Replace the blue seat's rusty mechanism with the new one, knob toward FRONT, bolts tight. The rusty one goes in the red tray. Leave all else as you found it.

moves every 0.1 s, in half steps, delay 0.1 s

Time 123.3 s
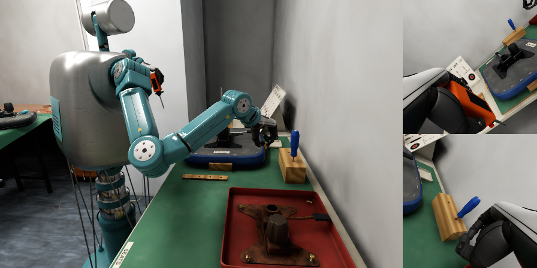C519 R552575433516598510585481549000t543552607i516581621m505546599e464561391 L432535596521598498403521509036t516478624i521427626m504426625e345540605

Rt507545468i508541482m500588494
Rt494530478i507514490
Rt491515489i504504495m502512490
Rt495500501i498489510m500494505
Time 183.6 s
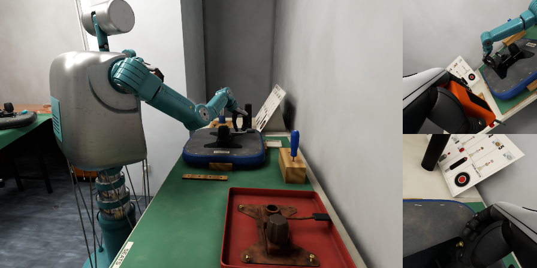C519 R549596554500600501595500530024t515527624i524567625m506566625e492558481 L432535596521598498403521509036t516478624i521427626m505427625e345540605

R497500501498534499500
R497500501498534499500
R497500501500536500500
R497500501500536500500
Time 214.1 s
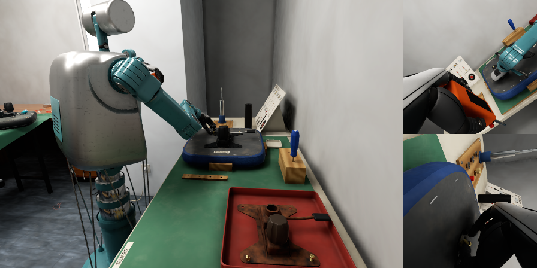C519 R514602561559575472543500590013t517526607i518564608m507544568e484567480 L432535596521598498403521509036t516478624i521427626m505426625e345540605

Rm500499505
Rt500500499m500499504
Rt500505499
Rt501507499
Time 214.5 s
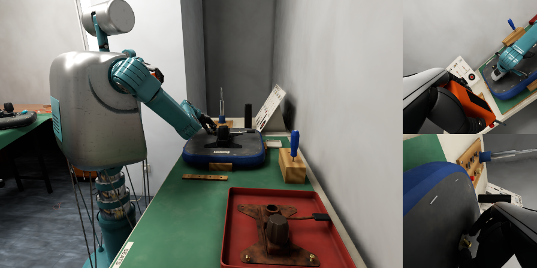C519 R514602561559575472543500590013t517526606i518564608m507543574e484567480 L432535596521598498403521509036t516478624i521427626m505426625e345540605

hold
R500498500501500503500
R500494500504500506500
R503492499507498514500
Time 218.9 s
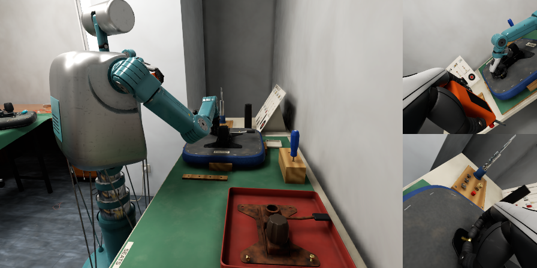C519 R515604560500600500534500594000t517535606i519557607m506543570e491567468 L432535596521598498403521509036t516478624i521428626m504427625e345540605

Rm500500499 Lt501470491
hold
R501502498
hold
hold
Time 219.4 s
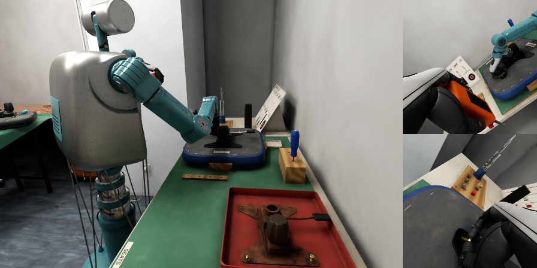C519 R515604560500600500534500594000t517535607i519557607m506543569e491567468 L432535596521598498403521509036t515478624i521428626m504427625e345540605

hold
hold
R500500500495500491500
R498498499492498483500 Lt504470491
R497498501492498479500
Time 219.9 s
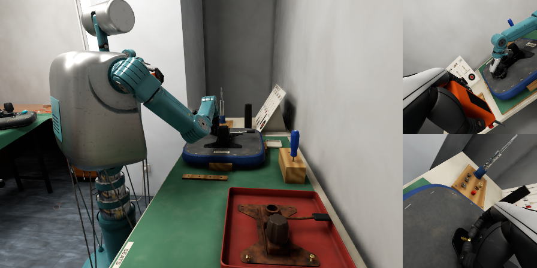C519 R515603560506600497534500594000t517535607i519557608m506543569e491567468 L432535596521598498403521509036t515478624i521428626m504427625e345540605

R497498501493500477500
R495498502493500477500
R495498502493500477500
R497500501491500476500
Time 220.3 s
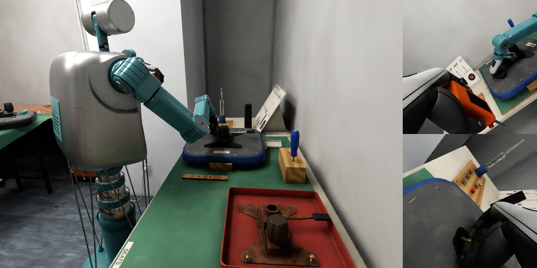C519 R515603560524597491534500594000t517535607i519557608m506543569e490568470 L432535596521598498403521509036t515478624i521428626m504427625e345540605

R497500501491500476500
R497500501492500479500
R497500501492500479500
R497500501493500477500
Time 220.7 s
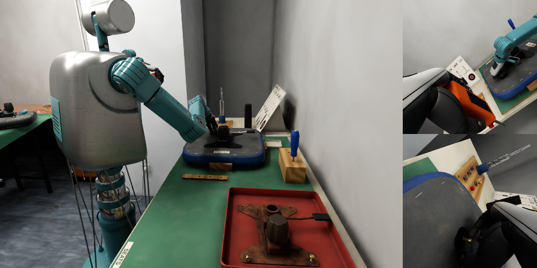C519 R515603560538592486534500594000t517535607i519557608m506543569e488568472 L432535596521598498403521509036t515478624i521428626m504427625e345540605

R497500501493500477500
R495500502492500479500
R495500502492500479500
R497502501493500482500
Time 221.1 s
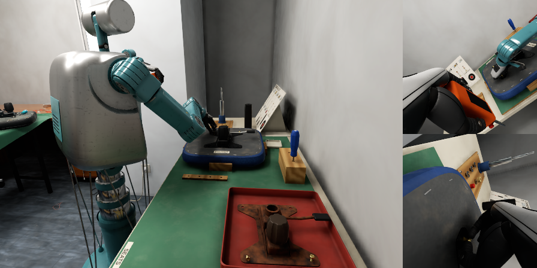C519 R515602560552583481534500594000t517535607i519556608m506543569e487568474 L432535596521598498403521509036t515478624i521428626m504427625e345540605

R497502501494500484500
R497502501
R495502502
R495502502
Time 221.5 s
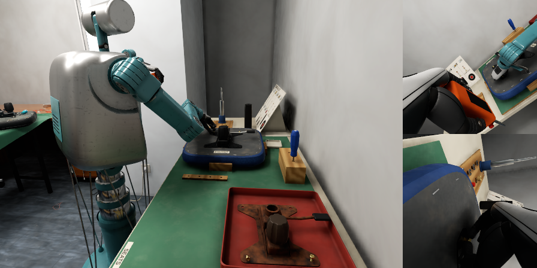C519 R514602561558579479534500594000t517535607i519556608m506543569e486568476 L432535596521598498403521509036t515478624i521428626m504427625e345540605

R495502502
hold
hold
hold
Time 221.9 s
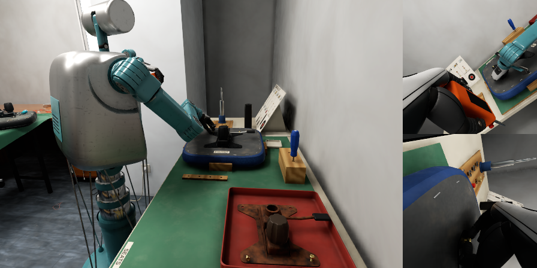C519 R514602561558579479534500594000t517534607i519556607m506543569e485568476 L432535596521598498403521509036t515478624i521428626m504427625e345540605

R500504500
hold
R498506499
Lt505470491
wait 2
R500500500500500500500
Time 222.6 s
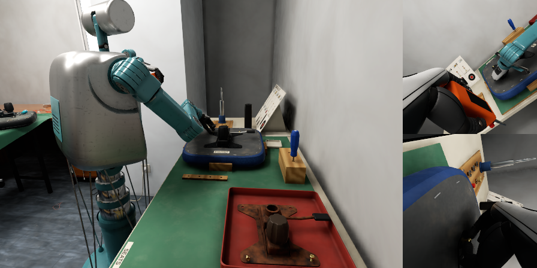C519 R513602561558579479534500594000t517534607i519556607m506543569e485568476 L432535596521598498403521509036t517479624i521428626m504427625e345540605

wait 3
Rt501501499
Rt500501500i500499500
Rt500499500i500501500 Lt502470491
Rt500498500i500502500
Rt500497500i500503500
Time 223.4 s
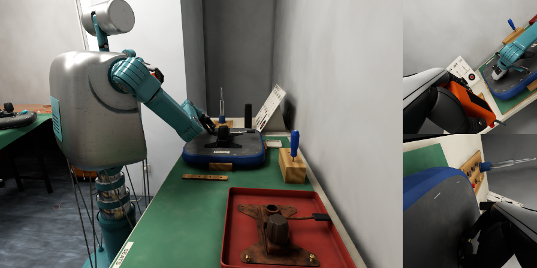C519 R513602561558579479534500594001t517534607i519557608m506543569e485568476 L432535596521598498403521509036t516479624i521428626m504427625e345540605

Rt500497500i500503500
Rt500496500i499504500
Ri499504500
Rt500499500
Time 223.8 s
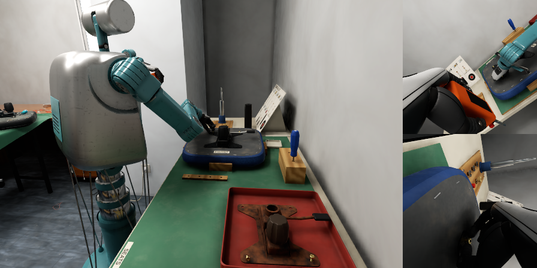C519 R513602561558579479534500594007t517530606i518561607m506543569e485568476 L432535596521598498403521509036t516478624i521428626m504427625e345540605

Rt500501500i500501500
Ri500499500
Ri500499500
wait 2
R500496500
R500490500
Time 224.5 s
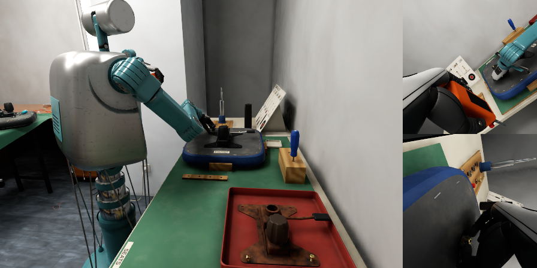C519 R513602561558579479534500594007t517530606i518562607m506543569e485568476 L432535596521598498403521509036t516478624i521428626m504427625e345540605

R500482500501500503500i500501500m500500502
R500476500502500505500
R501476498509504515500m500500502
R502478496514508524500t501500500i500501500m500500502
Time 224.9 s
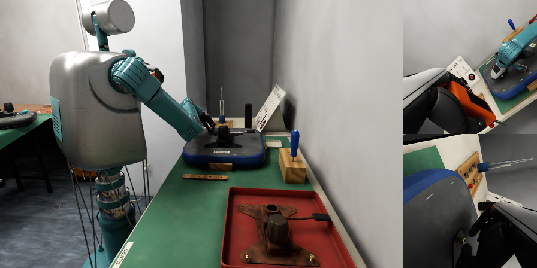C519 R513598561555581480534500594008t517530606i518563607m506543571e486567476 L432535596521598498403521509036t516478624i521428626m504427625e345540605

R503484497518508530500m500500502
R503486497518508530500m500500502
R503490497518510530500
R503490497518510530500
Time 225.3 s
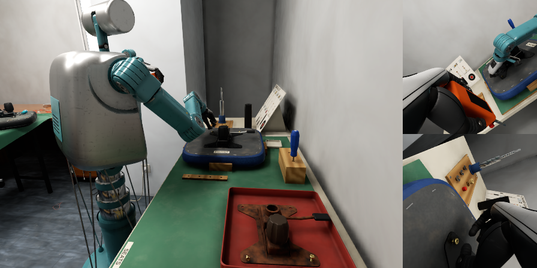C519 R513595561533594489541496591008t518530606i518564607m506543573e487568473 L432535596521598498403521509036t516478624i521428626m504427625e345540605

R503490497519508530500
R503490497519508530500e515498480
R502492496518508530500e523492477
R503492497517508527500e515494480
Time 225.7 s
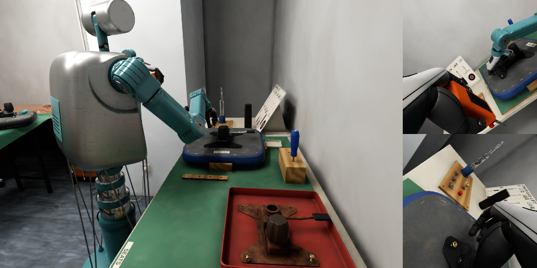C519 R513594561512599501548494588008t518530606i518564607m506543574e490568469 L432535596521598498403521509036t516478624i521428626m504427625e345540605

R503494497512506518500
R501498498
hold
hold
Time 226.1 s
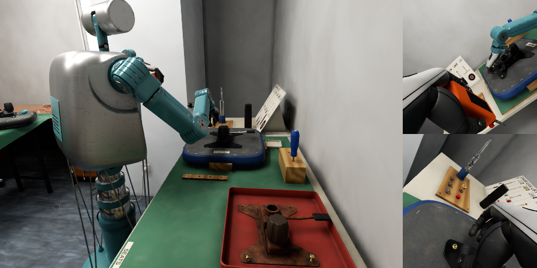C519 R513593561504600506551493586008t518530606i518564607m506543574e490568468 L432535596521598498403521509036t516478624i521428626m504427625e345539605

Rt500500501i500501502m500500501
Rt500494508i499509512m499501510
Rt501481517i500524518m498513534
Rt500469516i504535513m499542547
Rt498466507i505530503m501555538
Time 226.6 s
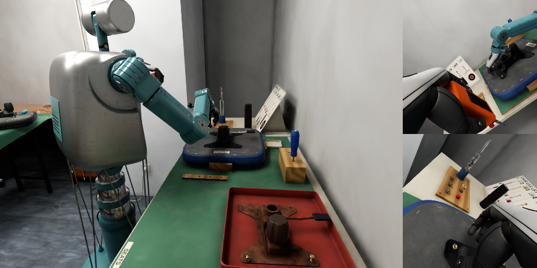C519 R513593561504600506551493586033t518518620i517582624m505548599e490568468 L432535596521598498403521509036t516478624i521428626m504427625e345539605

Rt498477500i506516498m502544515
Rt498488499m502526502
Rm501512499
Rt499498500m500506500
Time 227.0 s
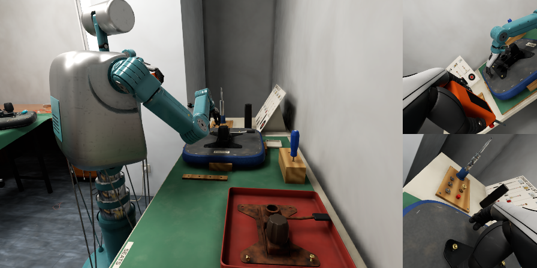C519 R513593561504600506551493586096t516489623i524605624m507603625e490568468 L432535596521598498403521509036t516478624i521428626m504427625e345539605

Rt499501501i500499501m500499500
R499488497t499512501i500490501m500492500
R499470493t500516501i500484501m500488500
R498448490t500512501i500487500m500488500
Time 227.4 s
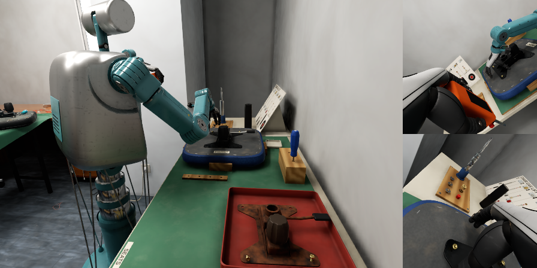C519 R513590560504600506551493586085t515496624i524595626m507598625e491567468 L432535596521598498403521509036t516478624i521428626m504427625e345539605

R498430486t500507500i500489500m500488500
R499418473i500488500m500488500
R504414456500504500500t500502498i500488500m500488500
R511432431503508499500t500507500i500488500m500488500
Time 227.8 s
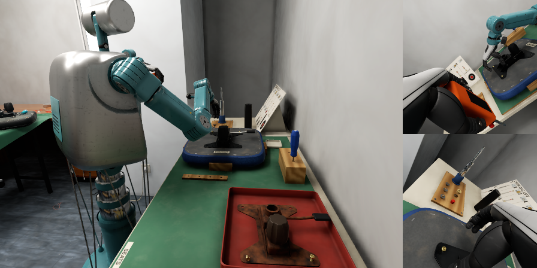C519 R512576556504600506551493586064t515504624i524582625m507584625e495564467 L432535596521598498403521509036t516478624i521428626m504427625e345539605

R521460409504514495500t500512500i500488500m500488500
R525484393504516495500t500511500i500488500m500488500
R528496388504516495500t500510500i500495500m500490500
R528500388504516495500t500511500i500496500m500495500
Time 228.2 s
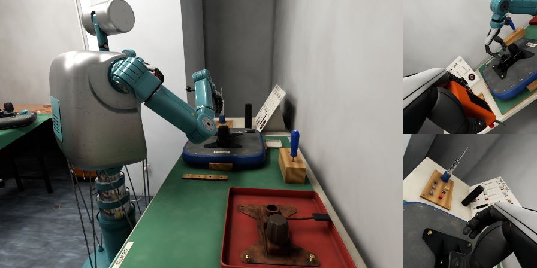C519 R517568536508599509559488580037t515516625i524567625m507569625e497566450 L432535596521598498403521509036t516478624i521428626m504427625e345540605

R529500390504518495500t500511500m500497500
R529500390504518495500t500501500i500497500m500498500
R528500388505518493500t500501499m500497499
R528498388505518493500t500501500i500500499m500499500 Lt502470490
